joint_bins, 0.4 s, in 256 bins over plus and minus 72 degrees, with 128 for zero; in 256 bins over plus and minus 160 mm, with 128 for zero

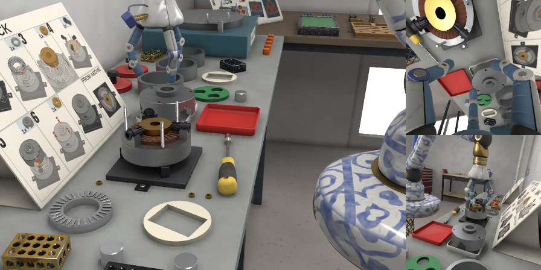R joints 12 29 -2 82 1 69 36, 558 -115 157, 1 -1 -100, 66 -75 1, 77, tips 0 -48 147, 39 23 147, -40 23 147. Torso joints 451. Base. Camera 264 733 426, 21 -88 -42, -97 -24 0

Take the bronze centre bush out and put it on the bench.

120 121 132 139 127 123 131 114 128 130 128 126 126 127 131 127 127 128 128 128 128
